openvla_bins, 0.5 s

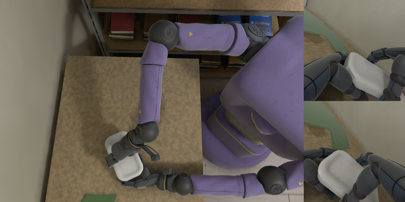R -100 199 866, -3 32 95, -91 39 -16, 83, tips 16 -14 102, 26 94 105, 7 94 105. L -80 243 885, -65 -60 47, 72 -69 12, 79, tips 16 8 105, 26 -87 106, 7 -87 106. Camera 1786, 0 -31 -95

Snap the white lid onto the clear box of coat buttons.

128 130 134 128 128 128 240 129 131 128 128 128 128 128 129 127 129 128 129 128 127 128 196 129 128 128 128 128 128 128 129 128
